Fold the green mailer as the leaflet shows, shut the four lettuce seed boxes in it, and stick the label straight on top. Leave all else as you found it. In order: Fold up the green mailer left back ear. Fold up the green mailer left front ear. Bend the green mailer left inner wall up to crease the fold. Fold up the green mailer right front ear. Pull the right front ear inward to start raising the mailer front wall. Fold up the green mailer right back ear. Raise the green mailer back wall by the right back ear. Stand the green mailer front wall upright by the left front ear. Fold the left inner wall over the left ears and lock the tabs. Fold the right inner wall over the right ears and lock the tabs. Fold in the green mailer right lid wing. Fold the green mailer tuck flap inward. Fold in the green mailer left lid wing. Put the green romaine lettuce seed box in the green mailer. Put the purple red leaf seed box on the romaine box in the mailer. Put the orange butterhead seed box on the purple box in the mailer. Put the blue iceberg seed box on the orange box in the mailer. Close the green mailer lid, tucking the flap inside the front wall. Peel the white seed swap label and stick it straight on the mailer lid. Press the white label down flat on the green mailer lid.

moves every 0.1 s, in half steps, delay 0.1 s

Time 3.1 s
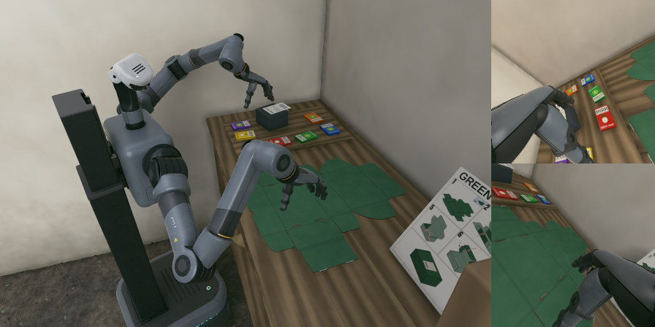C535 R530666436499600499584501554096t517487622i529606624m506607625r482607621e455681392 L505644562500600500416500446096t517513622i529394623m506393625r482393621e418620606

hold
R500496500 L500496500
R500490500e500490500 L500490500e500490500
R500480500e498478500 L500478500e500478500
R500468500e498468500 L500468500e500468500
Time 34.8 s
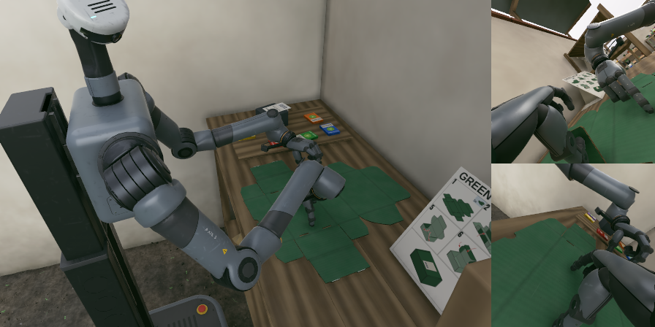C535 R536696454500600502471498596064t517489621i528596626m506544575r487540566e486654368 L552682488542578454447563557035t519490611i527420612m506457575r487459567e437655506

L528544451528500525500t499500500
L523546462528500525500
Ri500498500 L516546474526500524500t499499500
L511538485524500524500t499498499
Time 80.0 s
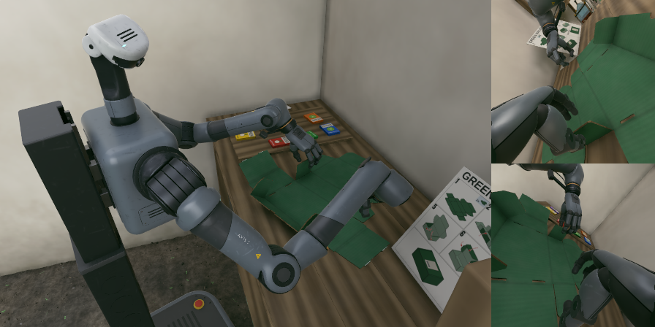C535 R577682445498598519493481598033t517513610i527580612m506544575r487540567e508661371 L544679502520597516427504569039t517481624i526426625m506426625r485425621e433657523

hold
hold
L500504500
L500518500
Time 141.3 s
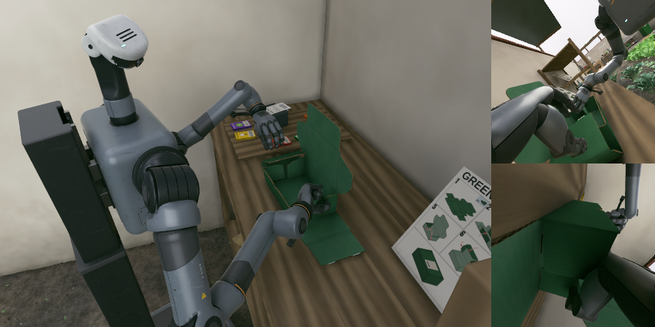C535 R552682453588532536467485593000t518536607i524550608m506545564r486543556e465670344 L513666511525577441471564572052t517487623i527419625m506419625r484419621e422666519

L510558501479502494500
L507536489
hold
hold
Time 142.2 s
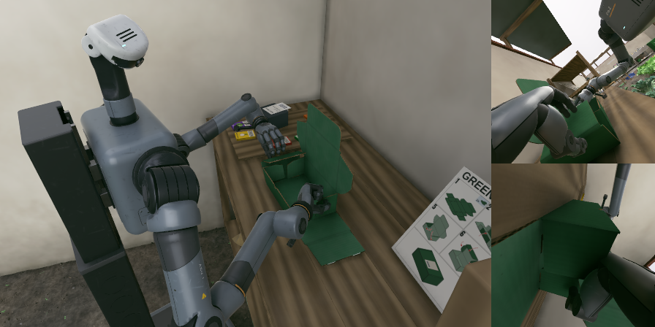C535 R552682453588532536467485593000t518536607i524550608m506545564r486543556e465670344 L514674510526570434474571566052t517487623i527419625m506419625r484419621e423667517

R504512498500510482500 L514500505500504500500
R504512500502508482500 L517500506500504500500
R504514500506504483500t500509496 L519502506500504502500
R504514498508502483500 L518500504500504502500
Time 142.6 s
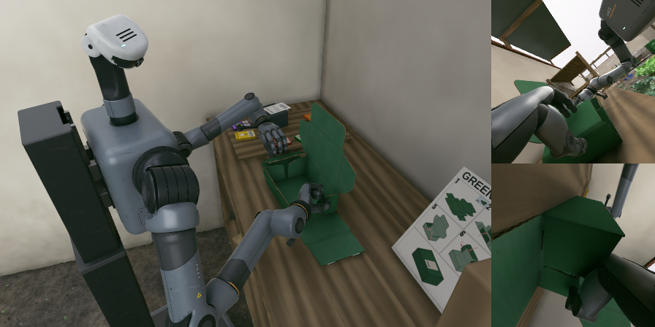C535 R553681453591526532471487595000t518536607i524550608m506545564r486543556e460673349 L517674511525570433476571566052t517487623i527419625m506419625r484419621e428664518

R502516496509502485500 L516500503502504500500
R500516496
L502500502500500500500
hold
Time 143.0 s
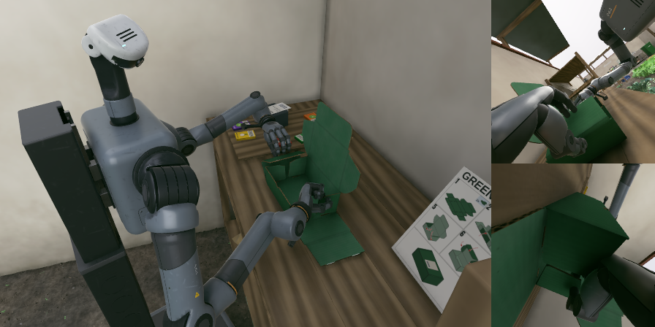C535 R554681453592522532471484594000t517536607i524550608m506545564r486543556e459674350 L520674512523571433477571567052t517487623i527419625m506419625r484419621e430662519

hold
R498518496501502492500t502511494i499490493 L502500500
R496520496501504494500t503516491i499485489r500500501 L502500498
R494518497501502494500t504518489i499483487 L507502487498500498500
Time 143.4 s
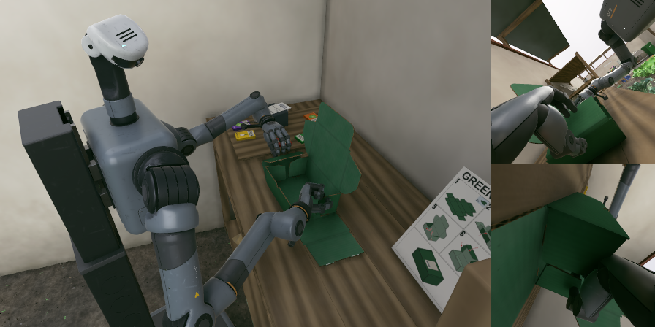C535 R554681453592523532471485595000t517536607i524550608m506545564r486543556e458674350 L520674512523571433477571567052t517487623i527419625m506419625r484419621e430662519

R496518498500502496500t504519489 L512506477496502498500
Ri499482486 L515508470494502499500
R498518496r500500499 L517508466492502499500
R498518496501500494500 L518508458492500497500
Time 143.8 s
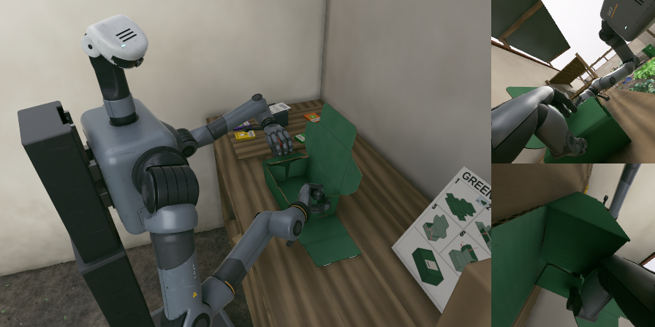C535 R554682453592524530473485595000t517536608i524550609m506545564r486543557e457675351 L522675507523568430479573564052t517487623i527419625m506419625r484419621e432663516

L518504452496500496500e499510486
L515504462516498495500e486504505
L510504479535498493500t500500501e479502514
L505506487545496492500
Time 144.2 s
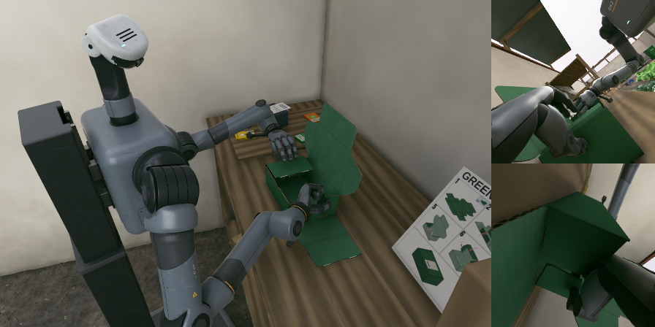C535 R554682453592524531472484595000t517536608i524550609m506545564r486543556e457674351 L525676499526571435481570569052t517488623i527419625m506419625r484419621e430664516

L505506487545496490500
L509508487547492484500t499499500
L511510489550488477500
L511512491552486473500
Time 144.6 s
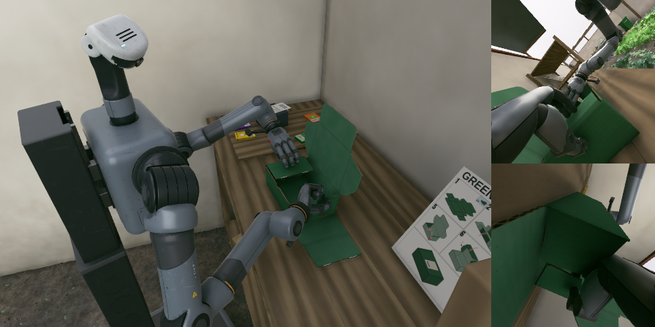C535 R554682453592524531472484595000t517536608i524550609m506545564r486543556e458674351 L527678497536586464482544588053t517488624i527419625m506419625r484419621e424666517

L511512491550486473500
L513514493544484472500
L516514495539482470500t500499499
L516514499537482470500
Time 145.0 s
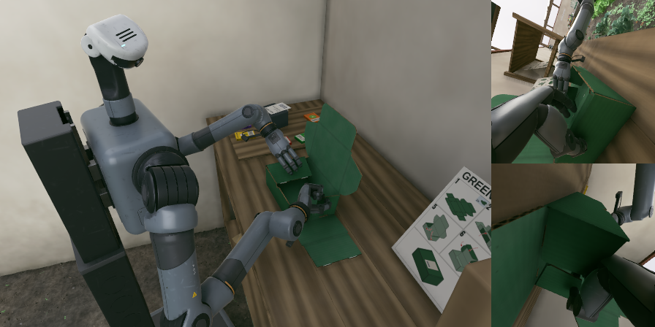C535 R553682453592524531472484595000t517536608i524550609m506545564r486543556e458674351 L530681497556583500477515596053t516488624i527419625m506419625r484419621e416670515

L514512499536484473500
L510508499523490484500
L504504500507496493500
Li500501500
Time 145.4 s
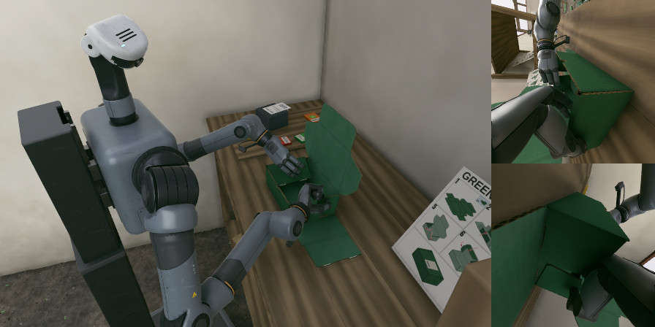C535 R553682453592524531473484595000t517536608i524550609m506545564r486543556e458674351 L532682497567571522469500595053t517488623i527419625m506419625r484419621e411673512

hold
hold
Lt500499501
R498518498497502494500 L502504504499500506500m500506500r501506500
R498518498493502495500 L501510508498500518500m500511500r501511500
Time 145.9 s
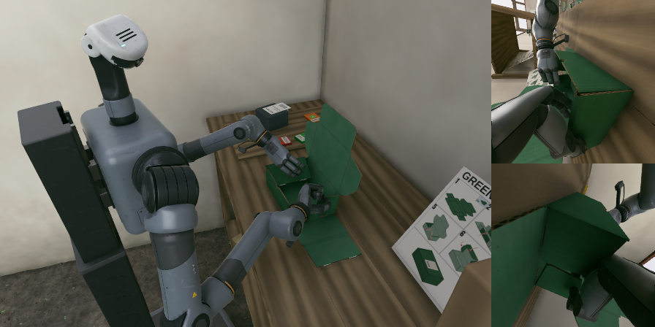C535 R553682453592524531473484595000t517536608i524550609m506545564r486543556e457675351 L532682497567571522469500595052t516488624i527419625m506419625r484419621e412673512

R496520496494502497500 L499516512494500527500t501487498i500507499m500502499r500505500
R496520496496502500500 L499518514495498529500t501486498m500498499e533488507
R496520496496500502500 L499518512494498527500t501491499i499506500m500498500
R496520496496500502500 L499516506494500527500i500505500m500502500r500503500
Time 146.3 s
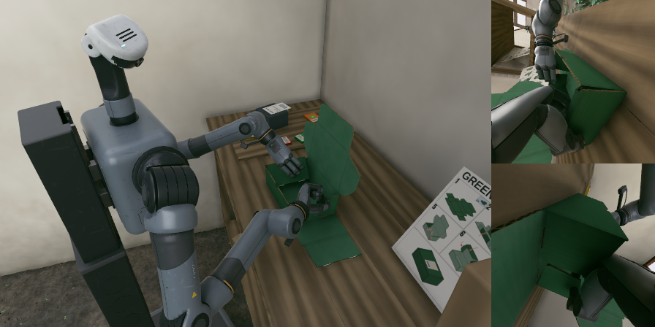C535 R553682453592528529474487596000t516536608i524550609m506545564r486543556e458674350 L531686500553583520469498595037t517477623i526424624m506423624r485426621e418670514

R498518498 L496516504497500528500t500497500i500505500m500504500r500504500
L494514503499498528500t500494499i500506499m500504499r500505500
L494514501499496528500t500494499m500504500r500504500
L492514499501496528500t500494499i500505499m500503500r500504500
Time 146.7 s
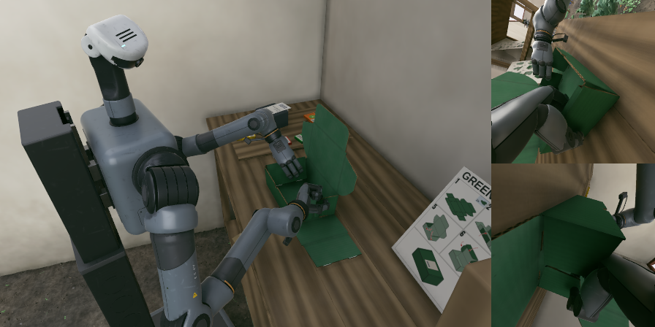C535 R552682452591530528474488596000t516536608i524550609m506545564r486543556e458674350 L529689500535592518469494595028t517473622i526429624m506428624r485430621e425666516

L492512497501498528500t501494499i500505500m500503500
L492512497501498528500t501494499i500505500m500503500r500502500
L496510496500498522500t501492498i500505499m500504499r500502500
L498508496t501494499i500503500m500503500r500503500
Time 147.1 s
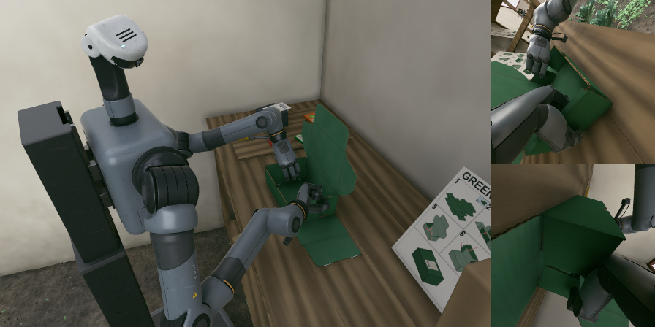C535 R552682453591530528474488596000t516536608i524550609m506545564r486543556e458674350 L527692500515597519469487594020t517469622i525434624m506432624r486434621e431663516

L500504496t501499500i500500501m500501500
Lt501500501r500502500
Lm500500501r500502500
Lr500502500
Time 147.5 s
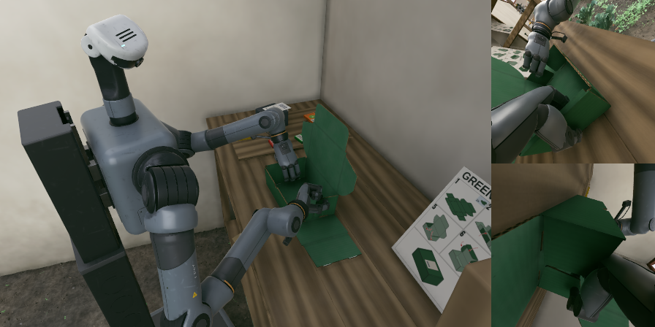C535 R552682453591530528474488596000t516536608i524550609m506545564r486543556e458674350 L526692499512597519469486594021t516471623i525434625m506433624r486436621e431663516

Lt501499500r500502500
Lt501494499i500504499m500502500
Lt502486496i499508498m500505499r500503499
L502502500t502482494i499510497m500505498r500503499
Lt502480493i499509497m500505498r500503499
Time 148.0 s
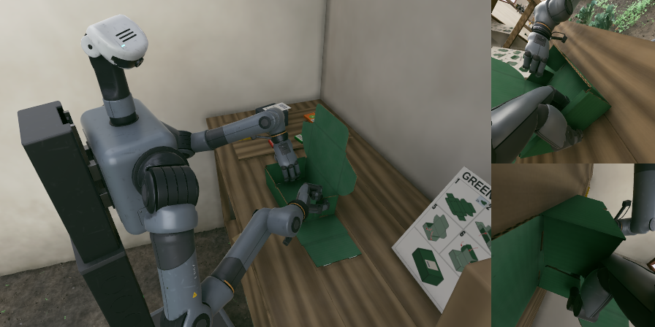C535 R552682453591530528474488596000t516536608i524550609m506545564r486543556e458674350 L526692500513597519469486594015t517468623i525438624m506437624r486439621e431663516

Lt502480493i499508497r500502499
Lt503479492i499509497m500504499r500502499
R500516496 L505500491t503479492m500504499
Lt503478491i499508497m500504499
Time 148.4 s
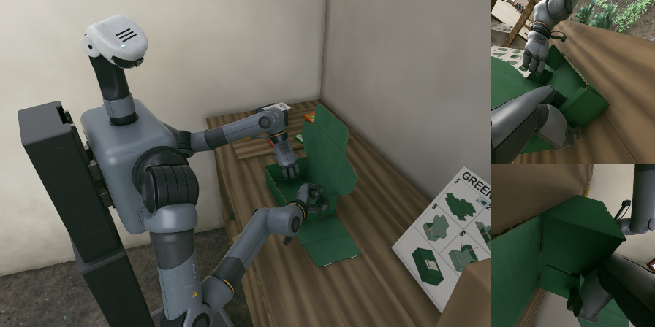C535 R552682453591530528474488596000t516536608i524550609m506545564r486543556e458674350 L526692500512597519469486594006t516464621i524443622m506441622r486441620e431663516

Lt503477491i499509497r500501500
R502516498 Lt504476490m500504499
L503500494494502499500t504474489i499510496
L500500496486504495500i499511496m500505498r500502500
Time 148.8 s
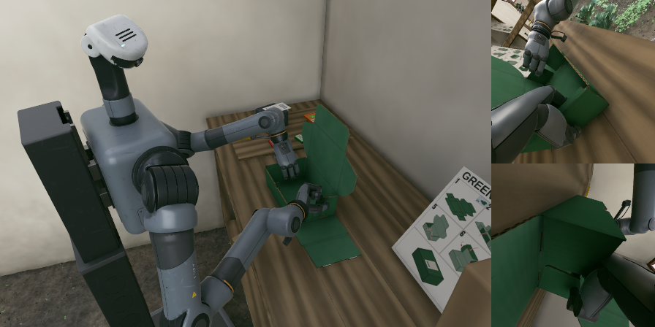C535 R552682452591530528474488596000t516536608i524550609m506545564r486543556e457674350 L526692500513598517469487594005t516464622i524443623m506442623r486442620e431663516

L496500500479504494500t504473488
L498500502477504494500r500503499
R500516500 L500500504477504494500i499513495m500506497
L500500504477504494500r500504499
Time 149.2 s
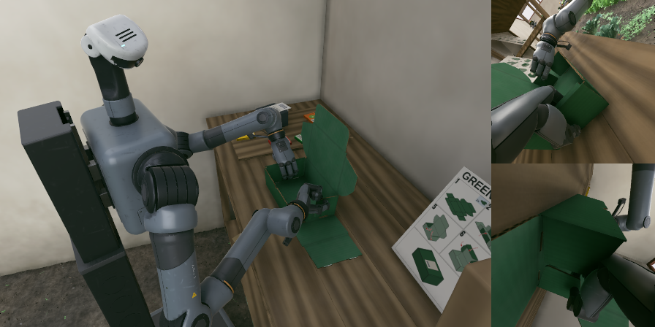C535 R552682452591530528474488596000t516536608i524550609m506545564r486543556e457674350 L525692500517598502472503596004t516462621i525442624m506441623r486441620e428665516

L500500504481504494500m500507497
L502500504487502495500
L502500500500498500500t505476489i499514494m500508496r500506498
L504500496514496505500
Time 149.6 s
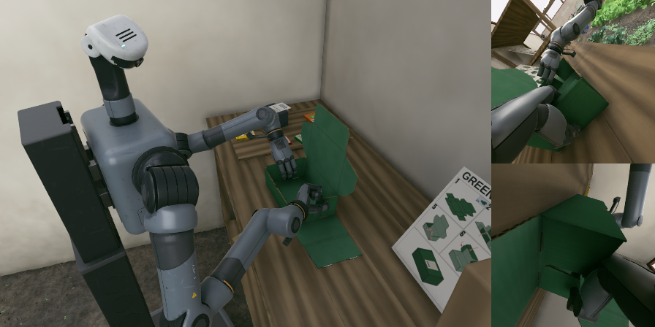C535 R552682452591530528474488596000t516536608i524550609m506545564r486543556e457674350 L525692501520598494473512596004t516461621i525441624m506441624r486441621e427665516

L503502494525496508500
L503504492529494509500
L503504494523494508500
L502504496512498503500
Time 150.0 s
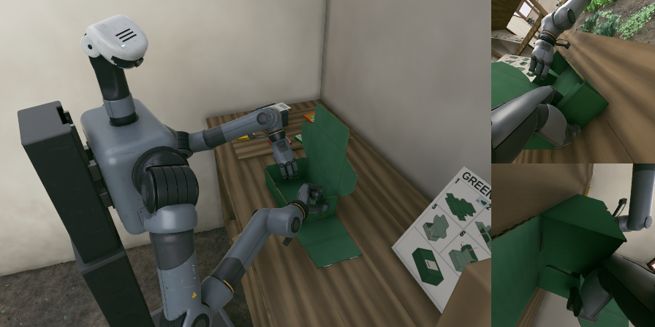C535 R552682452591530528474488596000t516536608i524550609m506545564r486543556e457674350 L525692500514598512470493595004t516462622i524442623m506442623r486442621e429664517

hold
L502504500
hold
Lt502487495i500506498m500504498r500502499
Lt499500500i500501500m500501500r500501500
Lt500501500i500499500m500499500r500499500
Lt500501500i500498500m500498500r500498500
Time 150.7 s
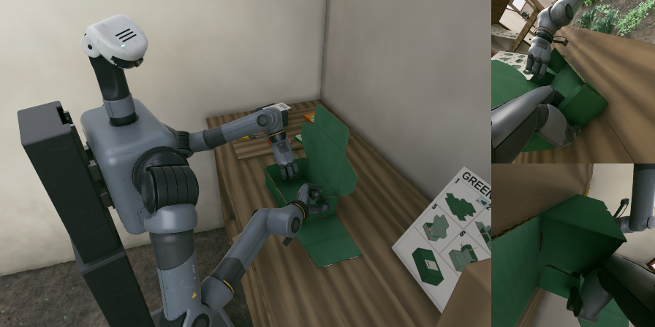C535 R552682452591530528474488596000t516536608i524550609m506545564r486543556e457674350 L525692500515598514470491595006t516465622i525442624m506442623r486442621e429664517

Lt500501500i500497500m500497500r500497500
Lt500501500i500497500m500497500r500497500
Lt501508500i501492500m500493500r499492500
Lt501510501i501491501m500493501
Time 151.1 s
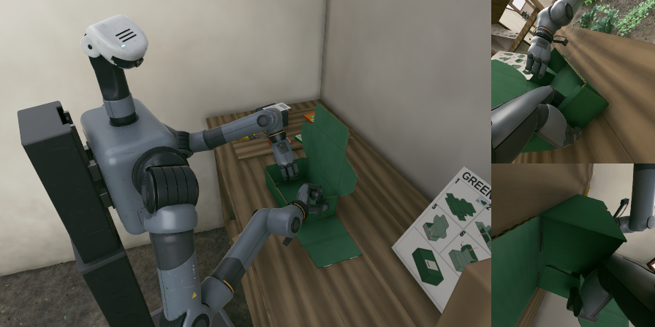C535 R552682452591530528474488596000t516536608i524550609m506545564r486543556e457674350 L525692500515598514470491595012t516467622i525438624m506438623r486439621e429664517

Lt501507501i501491501m500494502
Lm500496502
L506496501501500486500i500500501r500499500
L514488501502502462500i500504500
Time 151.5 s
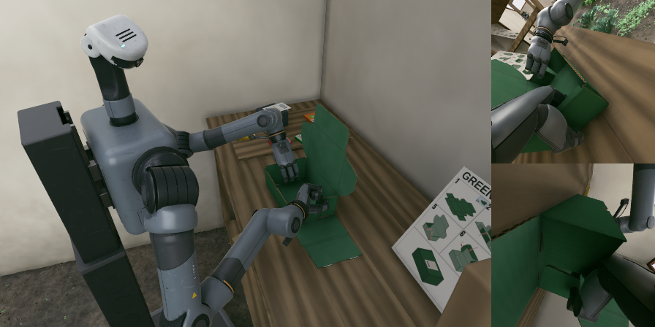C535 R552682452591530528474488596000t516536608i524550609m506545564r486543556e457674350 L526692500516598514470491595030t517475623i526428625m506430625r486432621e428665517

L516482503507504443500
L516482503510504435500m500501499e428540477
L516486503514502434500m500502499
L516492503516502436500i500503500
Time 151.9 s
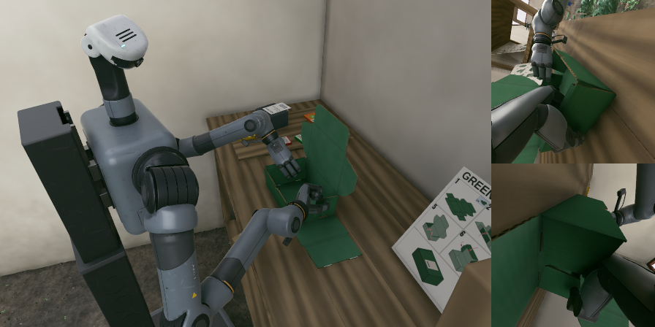C535 R552682452591530528474488596000t516536608i524550609m506545564r486543556e457674350 L530688500554582518470499595028t517475623i526431625m506430625r486432621e413672513

L510496503515502450500
Lm500501500
L504502504501500494500
L504502502i500502499
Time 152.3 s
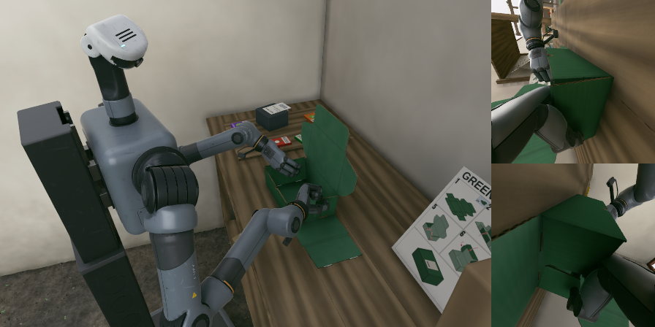C535 R552682452591530528474488596000t516536608i524550609m506545564r486543556e457674350 L532686501575562524470500595027t517475623i525432625m506432624r486432621e406675510

hold
Lt500495500m500504500r500504500
Li500500501
Li500499500m500505500r500504500
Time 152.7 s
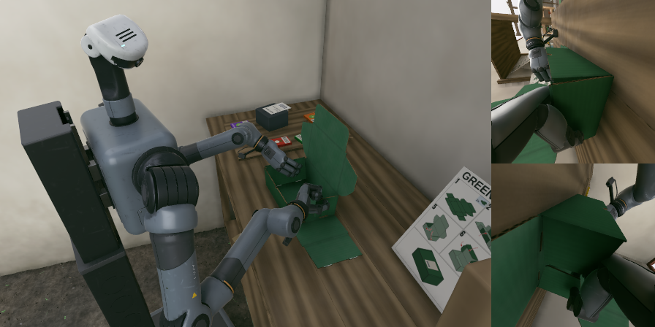C535 R552682452591530528474488596000t516536608i524550609m506545564r486543556e457674350 L533686501575561524470500595024t517473624i525432624m506434624r486434621e406675510

Lt500501500m500505500r500504500
Lm500505500r500504500
Lt500498500i500501500m500499500
Lt501486497i499507499m500502499
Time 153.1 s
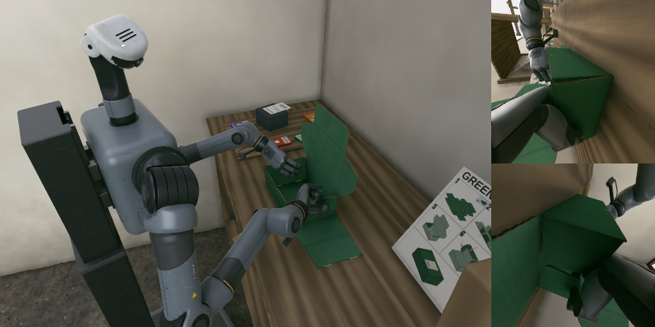C535 R552682452591530528474488596000t516536608i524550609m506545564r486543556e457674350 L533686501575561524470500595022t517473624i526431625m506438625r486439621e406675510

Lt502479494i499511498m500504498
Lt502478493i499512497m500507497
Lt502479492i499510497m500507497
Lt503479491i499507497m500506497
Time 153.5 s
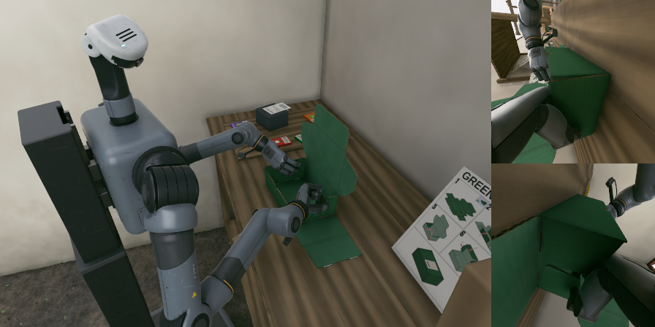C535 R552682452591530528474488596000t516536608i524550609m506545564r486543556e457674350 L532686502575561524470500595007t517465622i525441623m506441623r486440621e406675510

Lt504477490i500506498m500506498
R502516498 L503498490t504476489i500506497m500506497
Lt504474488i499509497m500509497r500502500
Lr500504500
Lt504474488
L505502489t504473488
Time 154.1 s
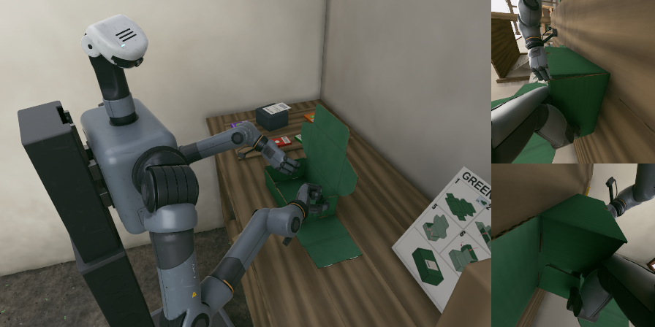C535 R552682452591530528474488596000t516536608i524550609m506545564r486543556e457674350 L532686502575561524469500595004t517463622i524443622m506443623r486442621e406675510

L503508492r500504498
L503514492
L503520492
L503526492
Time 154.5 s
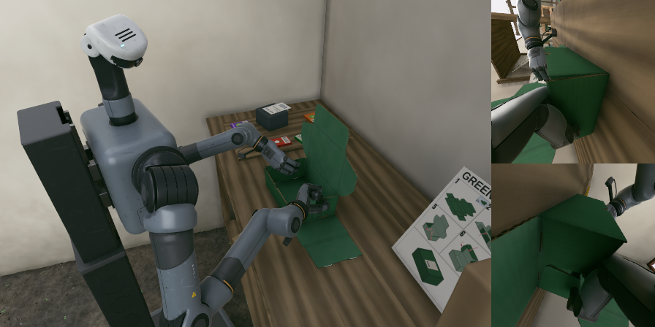C535 R552682452591530528475488596000t516536608i524550609m506545564r486543556e457674350 L532687502576561524470500595004t516464622i524443622m506443623r487443620e406675510

L503530492
R500516502 L503534494i499510496m500506497r500503499
L503538494
L503542494
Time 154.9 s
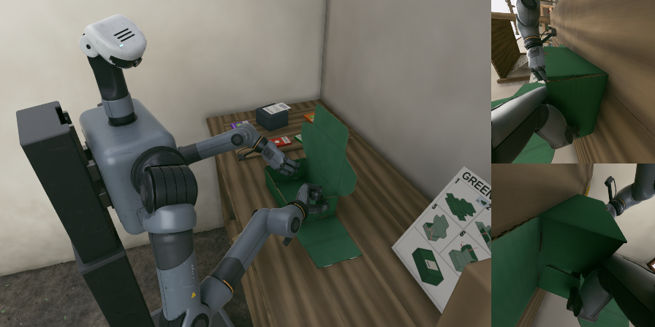C535 R552682452591530528475488596000t516536608i524550609m506545564r486543556e458674351 L532687502576560525469500595004t514464622i524444622m506443623r487443620e405675510

R506504501500500500500 L506504501500500500500
hold
hold
hold
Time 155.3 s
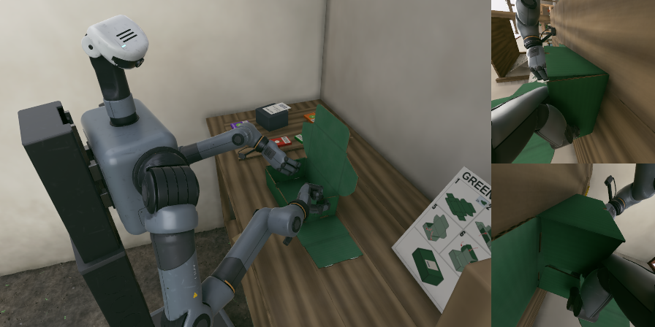C535 R553682452591531528475487596000t516536608i524550609m506545564r486543556e458675350 L533687502575561525469499595004t515463622i524443623m506442623r486442621e406675510

R500504502 L500506498
Lt504478491i499509496m500506497r500503499
R498510502498498496500 Lt502491497i500503499m500502499r500501500
R494516503497498494500 Lt500501500i500499500m500499500r500499500
